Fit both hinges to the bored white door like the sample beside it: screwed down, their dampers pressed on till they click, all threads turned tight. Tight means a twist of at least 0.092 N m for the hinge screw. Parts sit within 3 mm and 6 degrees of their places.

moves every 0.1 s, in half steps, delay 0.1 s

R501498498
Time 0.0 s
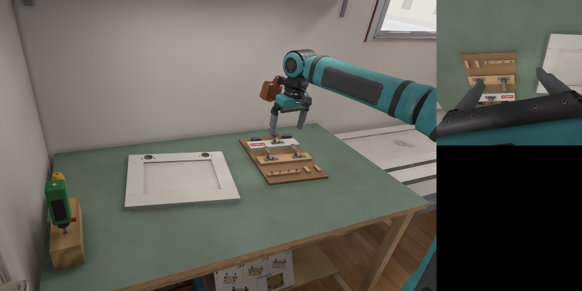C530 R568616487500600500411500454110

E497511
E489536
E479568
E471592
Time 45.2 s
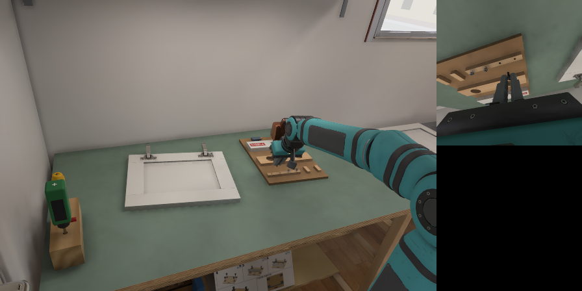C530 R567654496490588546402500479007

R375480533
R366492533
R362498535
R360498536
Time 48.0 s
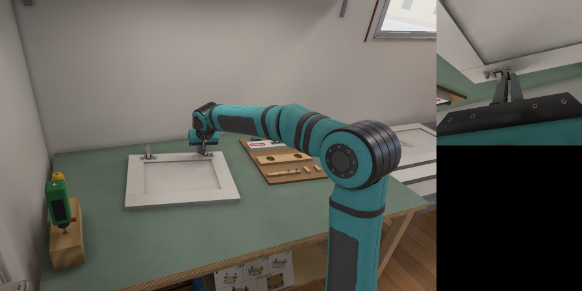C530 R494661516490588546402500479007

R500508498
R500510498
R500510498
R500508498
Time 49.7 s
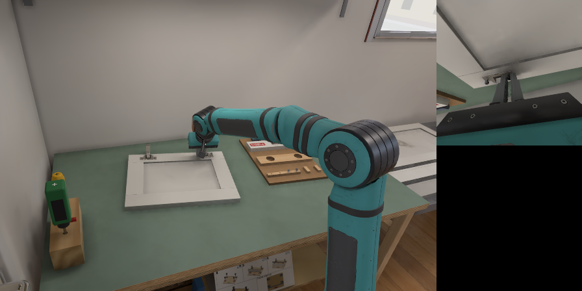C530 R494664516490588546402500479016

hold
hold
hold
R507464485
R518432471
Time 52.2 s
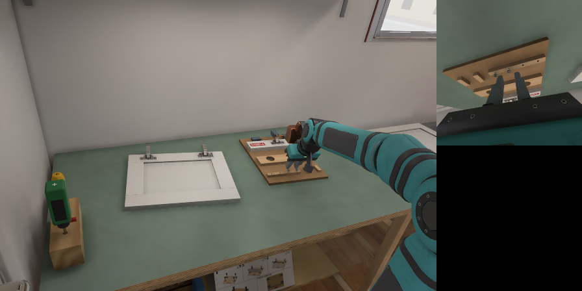C530 R583657494490588546402500479023

hold
hold
hold
R498498498
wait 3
R498518508
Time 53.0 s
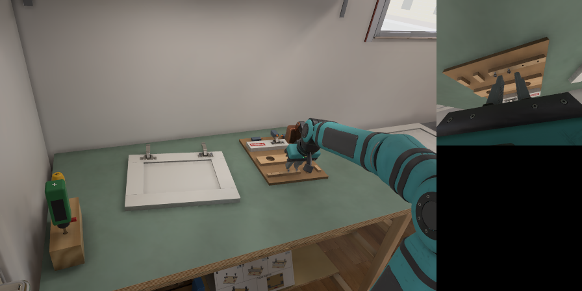C530 R583657494490589546402500479023

R495534515
R494542519
R497532516
R498514508502500500500
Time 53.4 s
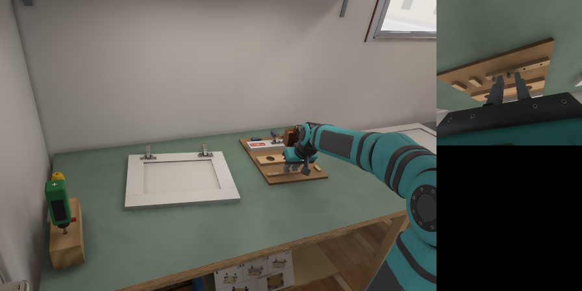C530 R582662496490589545402500479023

hold
R500498498
hold
R500498498500500500476
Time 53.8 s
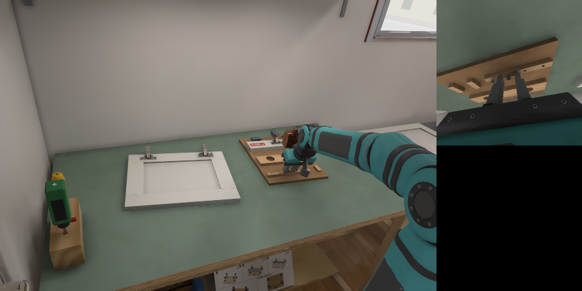C530 R582664497490588546402500479023

hold
hold
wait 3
R500484498
R494466499
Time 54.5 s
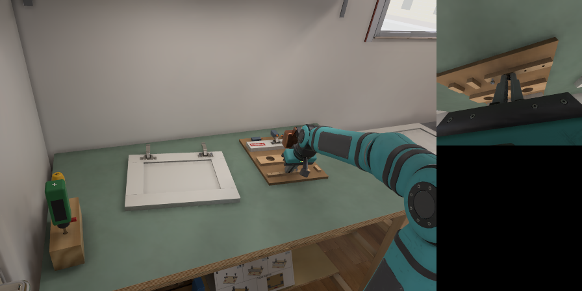C530 R582664497490588546402500479007

R469436500
R440420502
R411430504
R396456507
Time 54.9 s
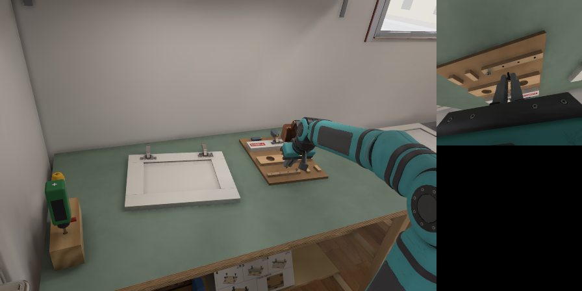C530 R578656497490588546402500479007

R382482508
R372494508
R366496507
R364498506
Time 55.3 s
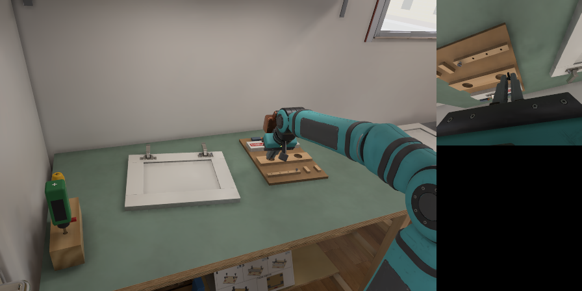C530 R559650499491588546402501480007

R363498508
R363498508
R363498508
R363498508
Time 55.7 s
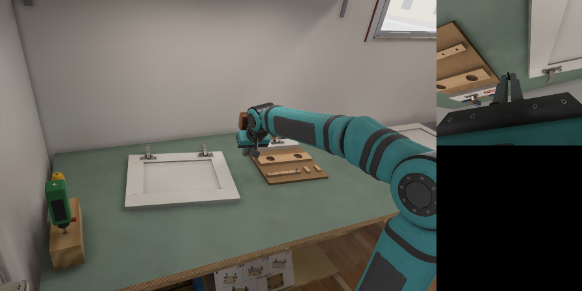C530 R539650500491588546402501480007

R363496508
R363498508
R366498507
R365498509
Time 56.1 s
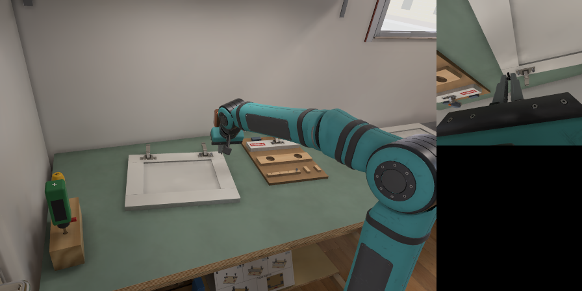C530 R512650502491588546402501480007

R365498509
R365498509
R365498509
R365498509
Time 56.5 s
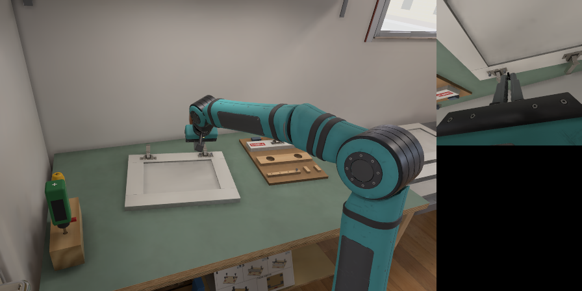C530 R489650504491588546402501479007

R368500507
R374502506
R391508506
R411516506
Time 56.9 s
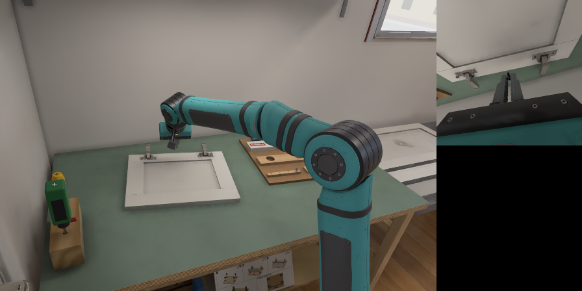C530 R466651505491588546402501479007

R434526505
R454536503
R467542501
R475542501
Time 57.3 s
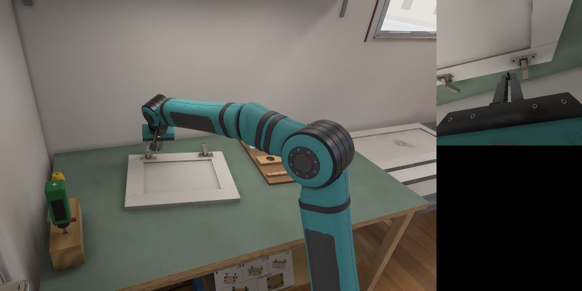C530 R454654506491588546402500479007

R485530501
hold
hold
hold
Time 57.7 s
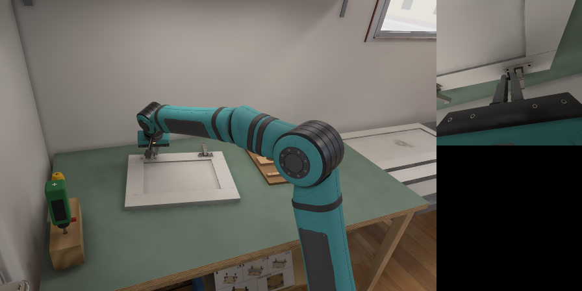C530 R449661507491588546402500479007

hold
hold
R504496501
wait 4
R502502498
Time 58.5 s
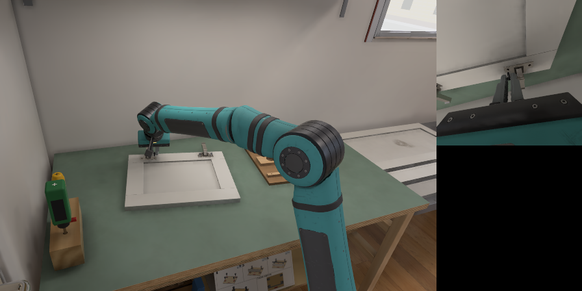C530 R450661507490588546402500479007

R502506498
R502508498
R502508498
R502508498
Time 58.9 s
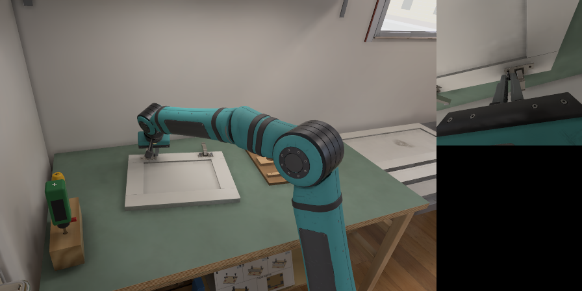C530 R449662507490588546402500479007

R502508498
R502508500
R502506500
R502504498
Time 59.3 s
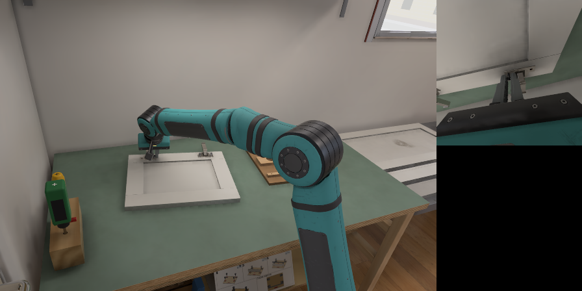C530 R449664507490588546402500479007

R502496498
hold
hold
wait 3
R502496498500500500510
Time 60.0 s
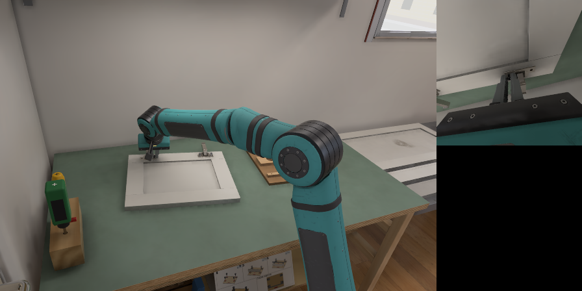C530 R449664507490588546402500479007

R502496498500500500507
hold
hold
R502498500
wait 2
R509466486
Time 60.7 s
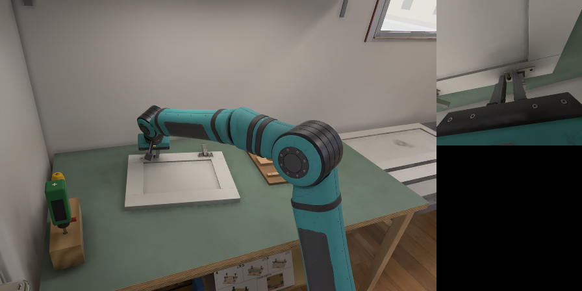C530 R449664507490588546402500479014

R519438476
R549420471
R580430480
R608456490
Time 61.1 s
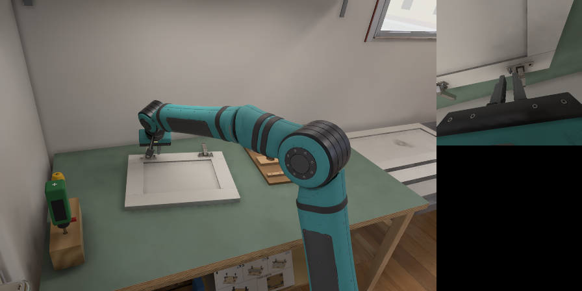C530 R452657504490588546402500479014

R624476494500500500509
R630492493
R637496492
R639496493
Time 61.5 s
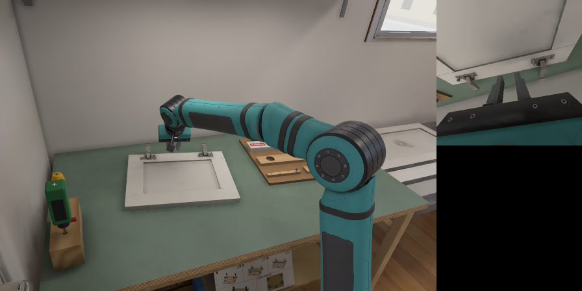C530 R471652502490588546402500479023

R639496491
R639498491
R639498491
R639498493
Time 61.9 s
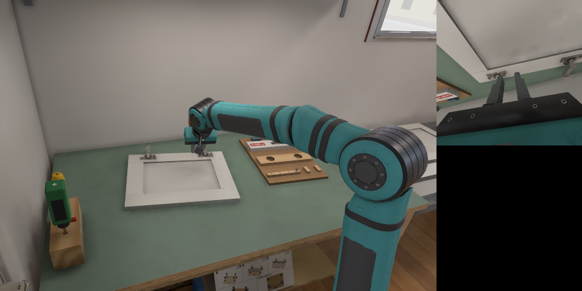C530 R494651501490588546402500479023

R639498493
R639498493
R639498491
R639496491
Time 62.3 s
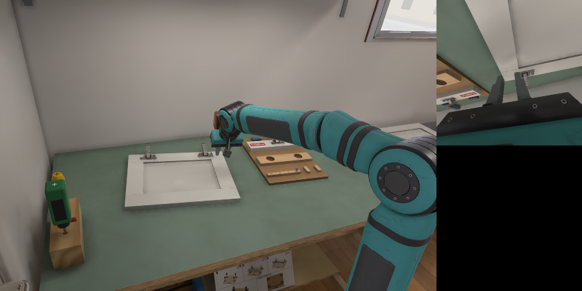C530 R518652500490588546402500479023

R637498491
R637498492
R637498492
R639496491
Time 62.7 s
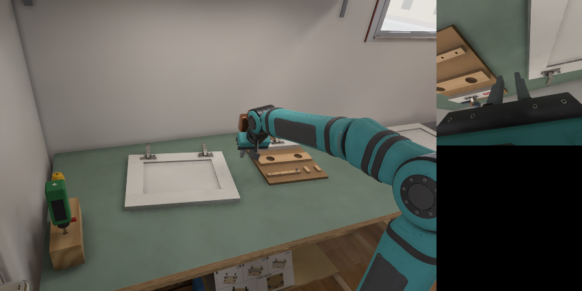C530 R541651499490588546402500479023

R639496491
R637498491
R635498492
R628500493
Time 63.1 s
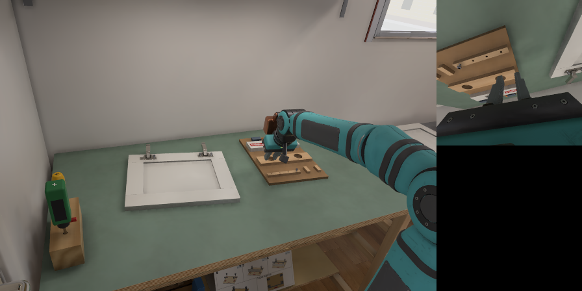C530 R562651498490588546402499479023

R618504493
R599522495
R581534495
R552532497
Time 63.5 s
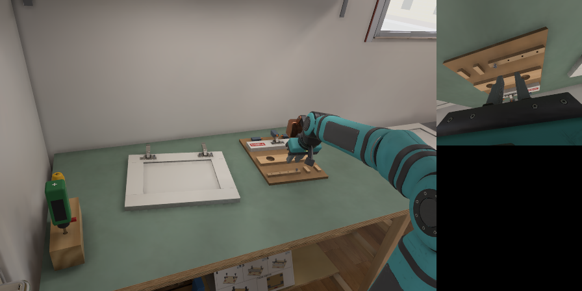C530 R585653497490588546402499479023

hold
hold
hold
hold
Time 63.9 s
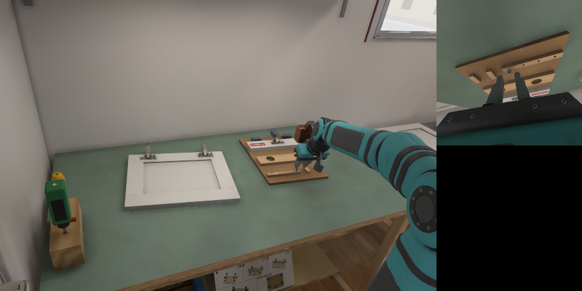C530 R592657496490588546402500479023

hold
R498498498
R497498497
hold
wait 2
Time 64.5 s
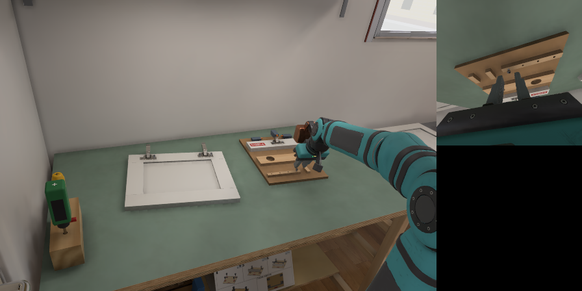C530 R591657496490588546402500479023

R498518508
R497534516
R494540519
R495530513
R497514505
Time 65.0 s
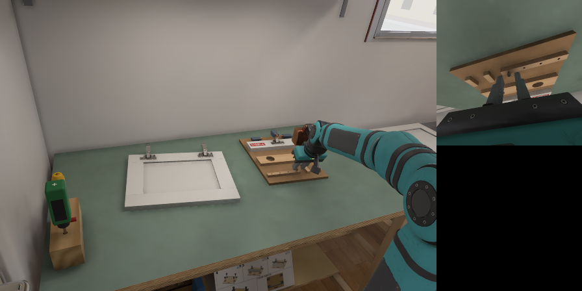C530 R591661498490588546402500479023

R500506502
hold
hold
R500498498500500500476
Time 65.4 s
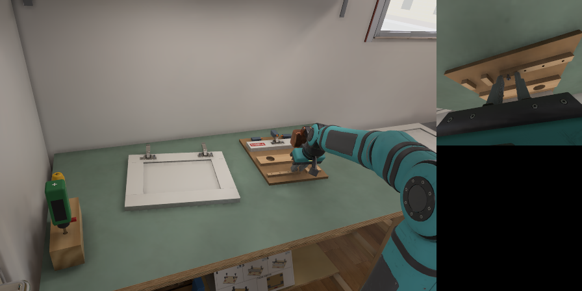C530 R590664500490588546402500479023

hold
hold
hold
hold
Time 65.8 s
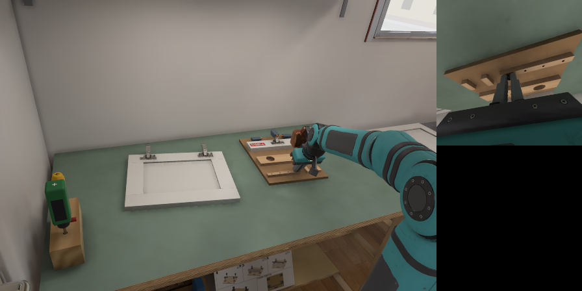C530 R590664500490588546402500479007

hold
R500482498
R495464497
R467436499
R437420499
R406430501
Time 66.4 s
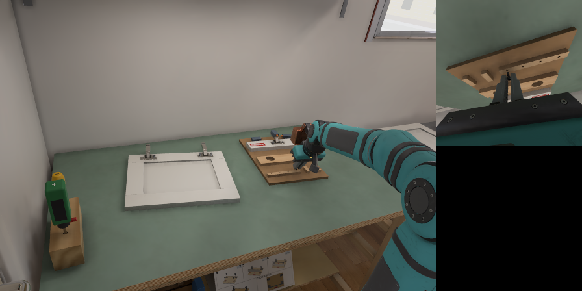C530 R589659500490588546402500479007

R387454501
R373480502
R364492504
R358498503
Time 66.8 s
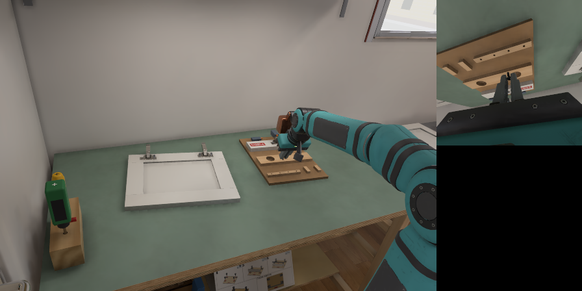C530 R572650500491588546402501479007

R356500503
R354498502
R354496502
R354498502
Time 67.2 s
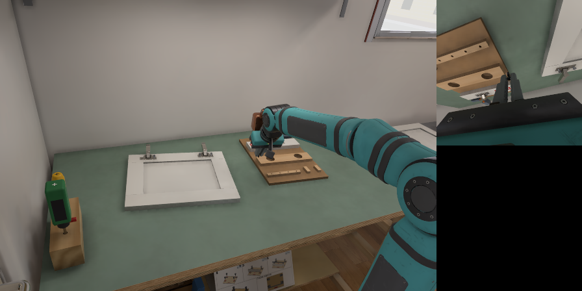C530 R548650501491588546402501479007

R356498503
R356500503
R356498503
R356498503
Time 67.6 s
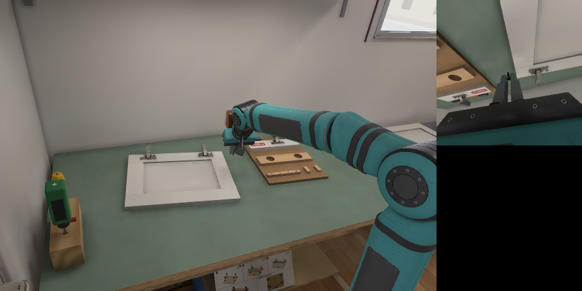C530 R523650502491588546402501480007

R357498501
R358498503
R356498503
R358498503
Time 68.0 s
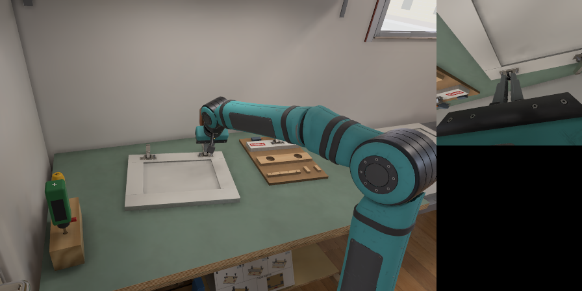C530 R499650502491588546402501480007

R356498503
R358496503
R358498503
R360498503
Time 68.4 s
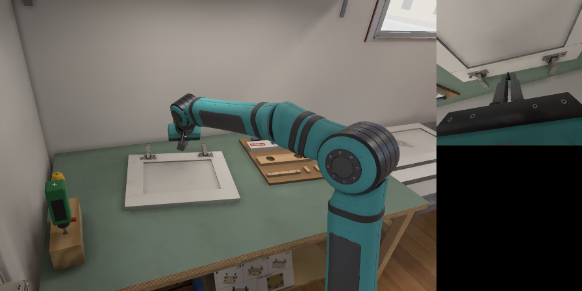C530 R474650503491588546402501480007

R365500502
R381508502
R400516501
R428528503
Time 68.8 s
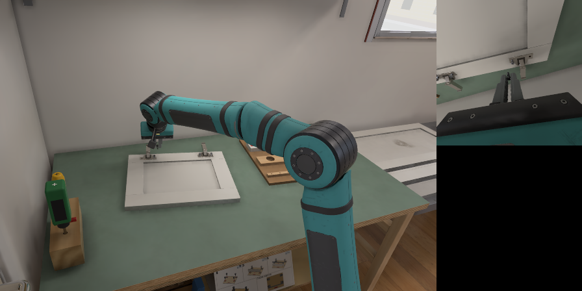C530 R451651504491588546402501479007

R449536501
R465542501
R474544499
R484532499
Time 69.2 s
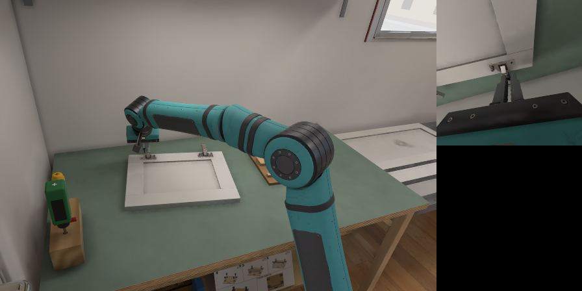C530 R440657504491588546402500479007

hold
R500502500
hold
hold
hold
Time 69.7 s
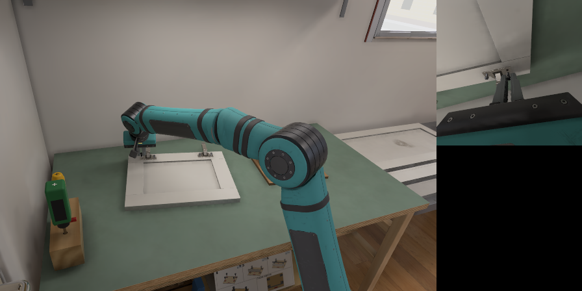C530 R437661504490588546402500479007

hold
R504496499
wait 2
R504498501
R502502500
R502506500
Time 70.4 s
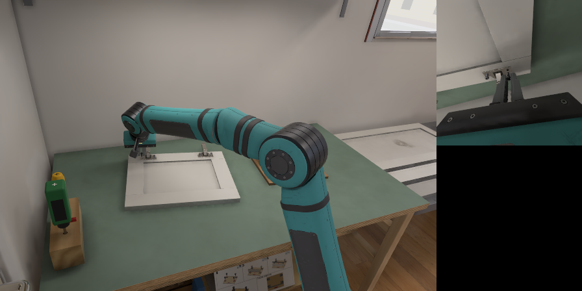C530 R438661504491588546402500479007

R502508498
R502508498
R502508498
R502506498
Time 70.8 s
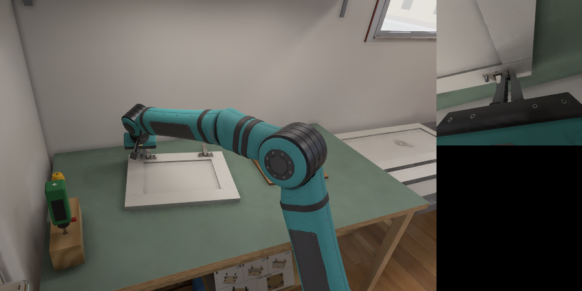C530 R438663504490588546402500479007

R502508498
hold
hold
R502500500
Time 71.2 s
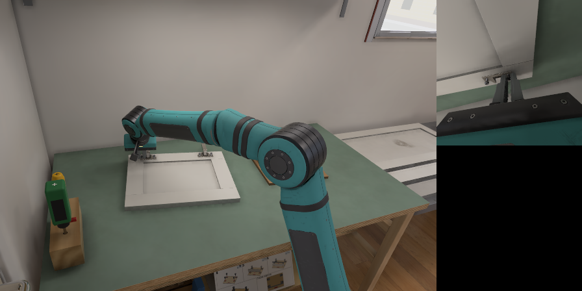C530 R438664504490588546402500479007

hold
hold
R502500500500500500510
R502500500500500500507
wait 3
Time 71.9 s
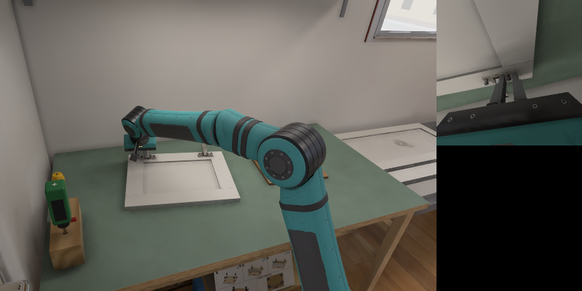C530 R438665505491588546402500479014

hold
R504466482
R505432464498500500500
R503398447494498501500
R500386441490496500500
R495384440486494499500
